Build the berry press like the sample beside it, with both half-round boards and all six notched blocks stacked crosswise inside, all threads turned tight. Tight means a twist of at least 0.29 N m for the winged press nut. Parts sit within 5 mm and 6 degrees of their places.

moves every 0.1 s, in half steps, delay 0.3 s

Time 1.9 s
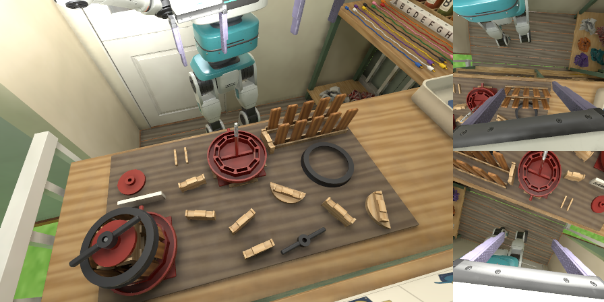C558 R477600403500600500409500458128e403545398 L562586414500600500591500542128e601532477

hold
B500500496
B500500487
B500500475
R498500500 B500500462
L498500498 B500500450
B500500441
R498500500 L498500500 B500500434
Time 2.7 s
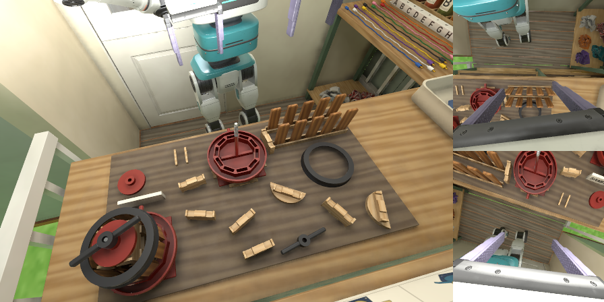C558 R472600404500600500407500463128e399545402 L558586410500600500593500538128e600532473

B500500429
L498500500 B500500426
B500500425
B500500426
B500500429
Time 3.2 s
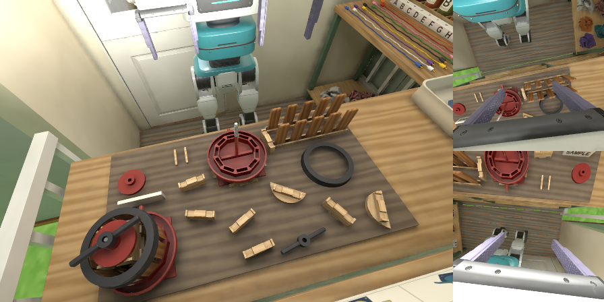C558 R450600411500600500401500486128e380546425 L534586396500600500599500514128e591532448

B500500436
B500500444
B500500453
L502500500 B500500464
B500500477
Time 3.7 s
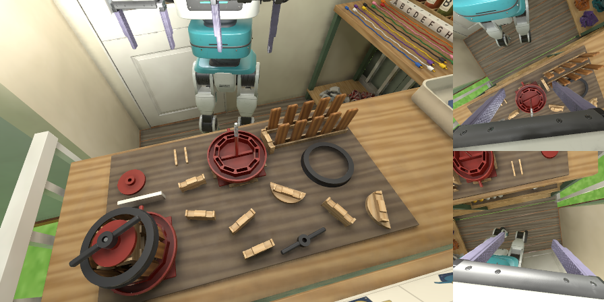C558 R429600424500600500401500513128e365546457 L506586387500600500599500487128e574532421

R502500500 B500500490
R502500498 L504500500 B506500498
R502500498 B518500501
B532500500
B544500499
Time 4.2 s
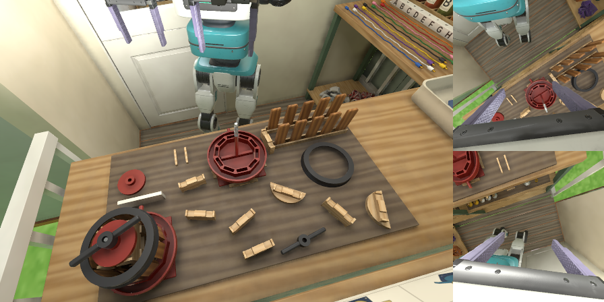C558 R422600430500600500403500522128e361546472 L496586386500600500597500478128e565532412

B553500499
B558500499
B559500499
B555500499
B548500499
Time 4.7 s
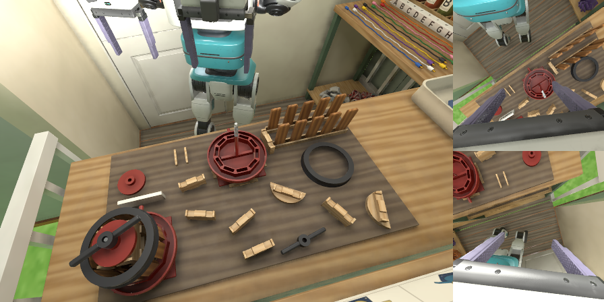C558 R418600409500600500403500522128e357545453 L491586365500600500597500478128e561532394

B538500500
B525500500
hold
B500500507
B498500520
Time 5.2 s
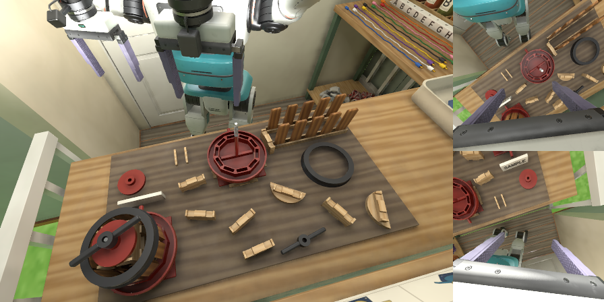C558 R411601382500600500403500523128e351545426 L485586338500600501597500477128e555532366

B500500535
B501500548
R502500496 L502500498 B501500558
B500500566
B500500570
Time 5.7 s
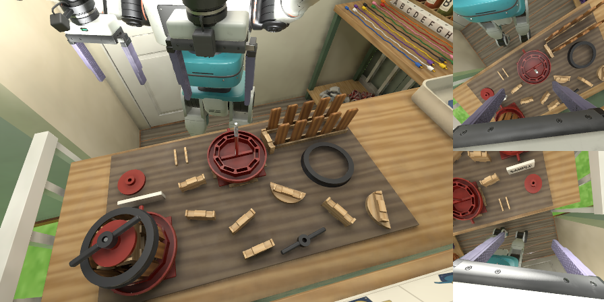C558 R416600377500600500401500515128e352545417 L493586339500600500599500485128e559532368

L502500500 B500500571
B500500568
L500500500 B500500562
B500500553
B500500541
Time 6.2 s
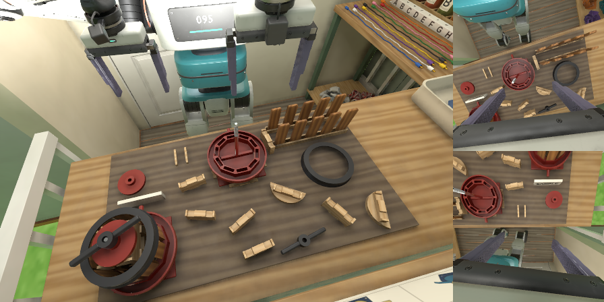C558 R437600364500600500401500490128e364545386 L520586347500600500599500510128e576532391

B500500527
R498500502 L498500500 B500500513
L496500498
R498500500
hold
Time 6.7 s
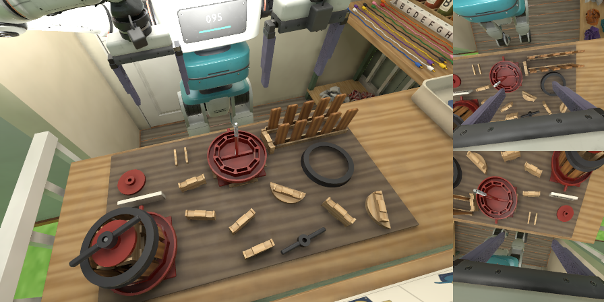C558 R451600359500600500404500474128e377545366 L536586355500600500596500526128e585532410

hold
R493506491 L501514490498494500500
R484514480 L498530478496486500490
R470524460 L498556460494476497500
R458534443 L500580444491466495460
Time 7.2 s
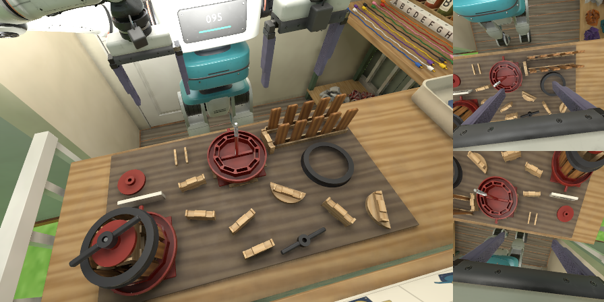C558 R451600358500600500404500474128e377545366 L536586354500600500596500527128e585532410

R449544432 L499596434487460494500e482518466
R446546426 L500600430487458492460e472518461
R447544430 L500600428487456492470e463524452
R453538438 L502600428487456492476e458530447
R467528454 L502602430489456491500
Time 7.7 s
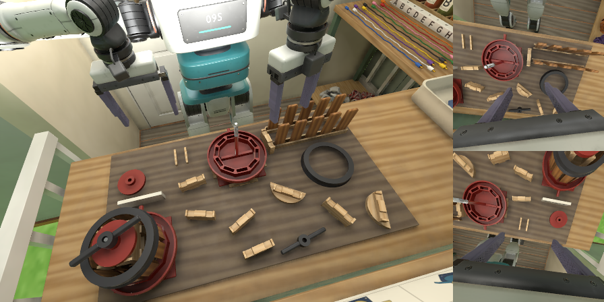C558 R440609345500600501404500474128e371554367 L536606341505600493584500553078e582536404

R481516472 L502602430489456489500
R491508487 L502600430489456489500
L504598432491458489500
L502588448493468491500
L502574466495478493500
